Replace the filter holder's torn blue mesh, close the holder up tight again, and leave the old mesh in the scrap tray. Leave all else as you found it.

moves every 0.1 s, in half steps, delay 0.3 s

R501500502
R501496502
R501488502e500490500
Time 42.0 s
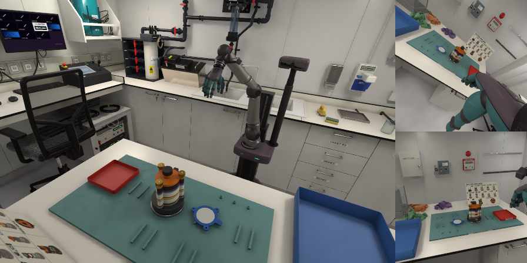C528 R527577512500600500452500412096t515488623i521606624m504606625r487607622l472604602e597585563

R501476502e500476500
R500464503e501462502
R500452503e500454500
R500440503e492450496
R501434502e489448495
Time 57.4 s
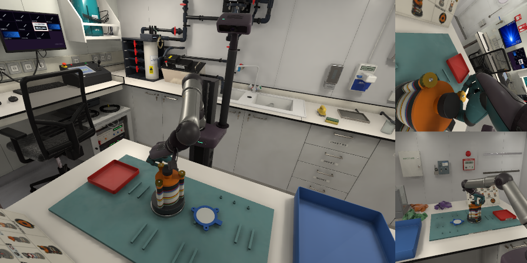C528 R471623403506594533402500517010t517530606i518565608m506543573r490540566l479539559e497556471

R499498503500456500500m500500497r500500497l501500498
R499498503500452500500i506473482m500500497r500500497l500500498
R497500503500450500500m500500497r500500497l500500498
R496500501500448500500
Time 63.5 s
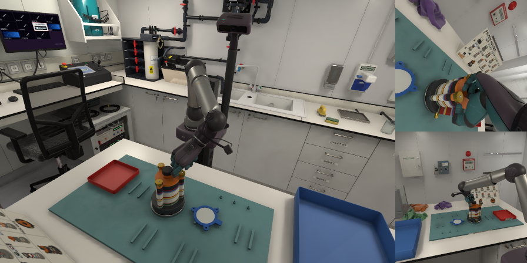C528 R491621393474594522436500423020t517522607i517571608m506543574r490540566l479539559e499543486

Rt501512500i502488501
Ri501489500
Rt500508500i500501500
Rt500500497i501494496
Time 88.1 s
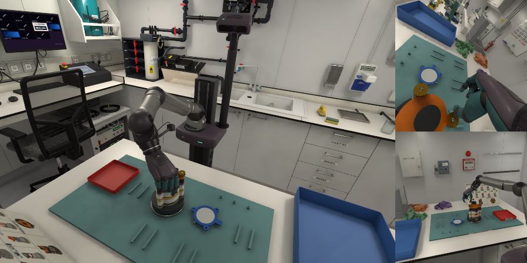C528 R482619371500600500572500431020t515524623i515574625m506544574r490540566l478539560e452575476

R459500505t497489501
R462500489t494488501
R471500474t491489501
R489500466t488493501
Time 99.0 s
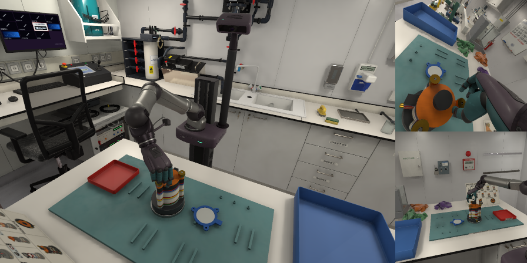C528 R475619378500600500571500430024t515520624i515574625m506544574r490540566l478539560e446573484

R532498471
R541498484t502505500
R546498502t504505500
R544498515t506504500
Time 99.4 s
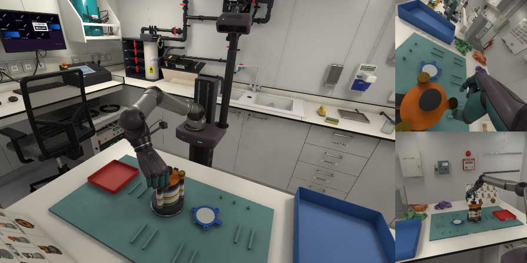C528 R474619372500600500571500430028t513516624i515574625m506544574r490540566l478539560e450576477

R534500534t506500500
R515498546
R493498550t500498500
R479498546t499498500
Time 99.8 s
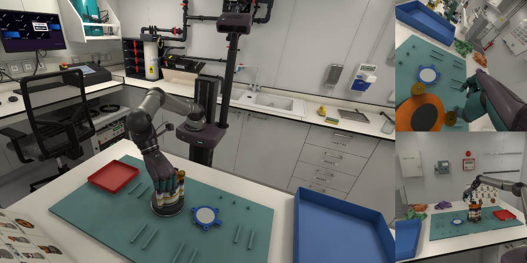C528 R481619370500600500571500430022t514522624i515574625m506544574r490540566l478539560e453575475

R466498534t498498500e472500528
R459498522
R456500504
R460500491
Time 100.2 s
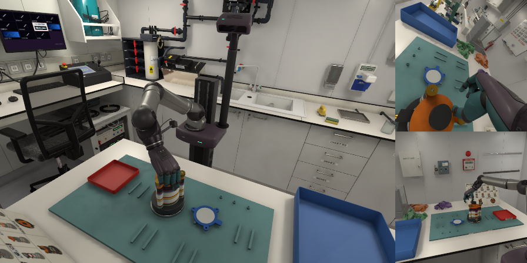C528 R482619377500600500571500430024t516520624i515574625m506544574r490540566l478539560e449571482

R474498488
R487498494
hold
hold
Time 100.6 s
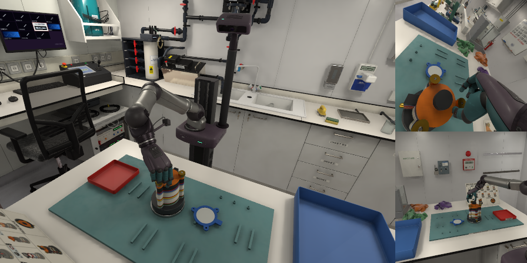C528 R475619379500600500571500430025t515519624i515574625m506544574r490540566l478539560e446573484

hold
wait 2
R497498503500524500500t500503500i500497500
R496498506500548500500t501509499i501491499m500500498r500500498l500500498
R495496508500568500500t500506499i500494499m500500499r500500499l501500500
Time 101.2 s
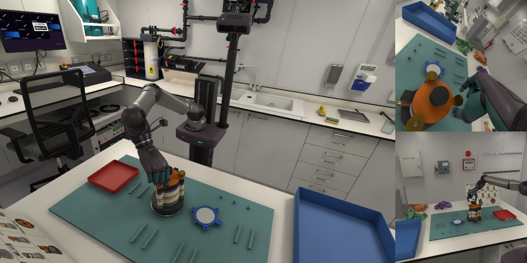C528 R474619378500600500571500430025t515519624i515574625m506544574r490540566l478539560e446573483

R495496510500570500500t501516497i501484496m500500497r500500498l501501498
R496498508500552500500t503529491i504473490m500500497r500500497l501500497
Rt505541480i507462479m500500497
Rt506541478i507461477m500500497r500500497l500500498
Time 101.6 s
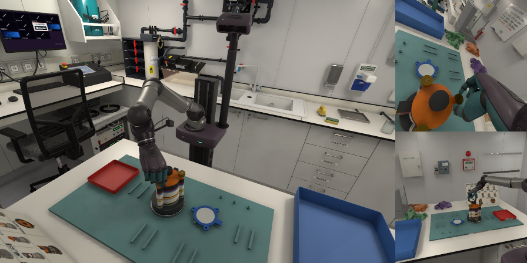C528 R473618378500600500551500414015t515526623i516567624m506544573r490540565l479539559e447568487

R499498503t507542477i505459476m500500497r500500497l500500498
Rm500500497l501501498
Rm500500497r500500497l501501498
Rt508541477m500500497l500501498
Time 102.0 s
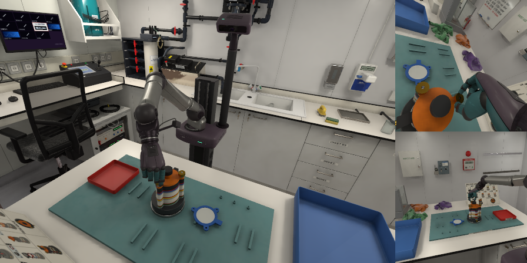C528 R473619379500600501535500406008t514531623i516564624m506544569r490540562l479539556e451561491

hold
Rt508540478m500501497r500501498l500501498
R499498503500494500500
R501498502500462500500
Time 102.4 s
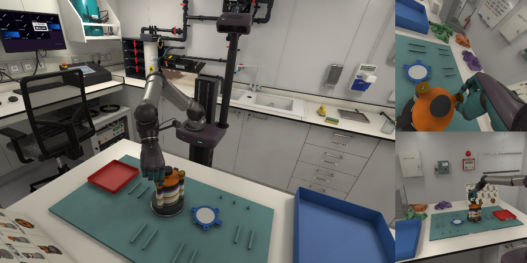C528 R473618379500600500535500406008t514532623i516564624m506544565r490540559l479540553e451561491

R501498502500424500500r499501499l500501499
R499498503499396498500e470608426
R499500503499384498500
R499500503499390498500i508459477r500502499
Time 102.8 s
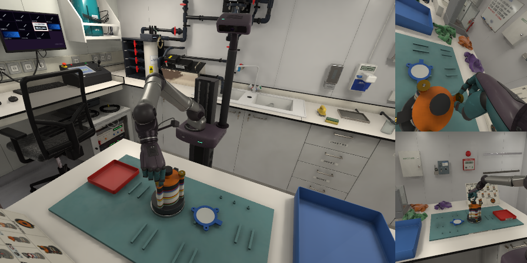C528 R473618378499600501545501411008t516532623i516565624m506545563r491541557l479541551e450562490

R501500502500402500500
R501500504500416500500
R502500506502442499500t504539479i508459477
R502500506502468499500
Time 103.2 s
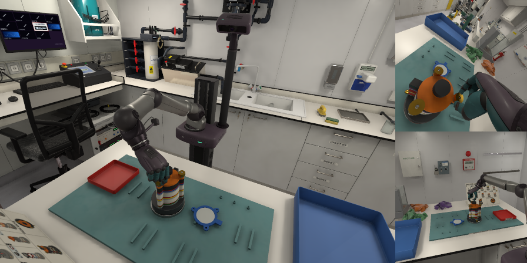C528 R472618378499600500588500453008t517532623i516565624m506545563r490543556l478542551e448578477

Rt503538480i508460478
hold
hold
hold
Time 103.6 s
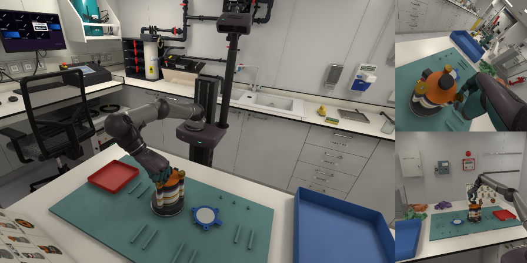C528 R472618378500600500598500482008t517532623i516565624m506545563r490543556l478542551e459586464

R500490504t502531486i506466484
R500478504t500524490i504473489
R500466504t500519493i504478492
R501460504t501515495i500481494
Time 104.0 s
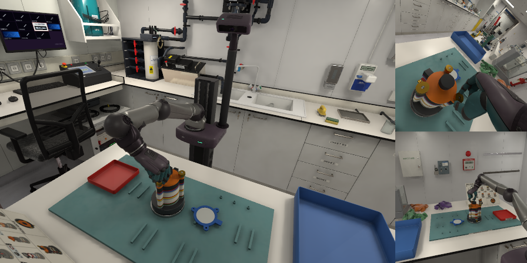C528 R472618378500600500599500483008t517532623i516565624m506545563r490543556l478542551e460587463

R501470504t507512497i494484495
R502482506t508511497i497486495
Rt506512497i500488496
Rt503512497
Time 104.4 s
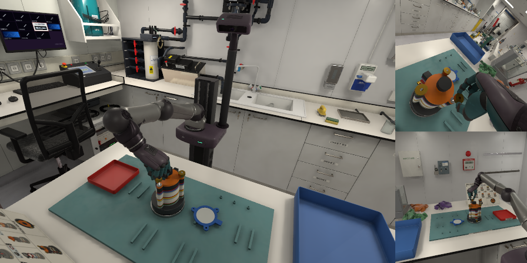C528 R472613378500600500599500483009t511531623i518564625m506545563r490543556l478542551e464586462

Rt501511497i502490497
R500498504t500511497
hold
Rt499510497i501491497
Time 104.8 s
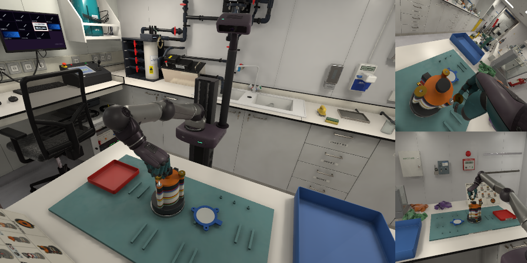C528 R473612378500600500599500483010t517529624i515564625m506545563r490543556l478542551e466586461

hold
hold
Rt501509498
hold
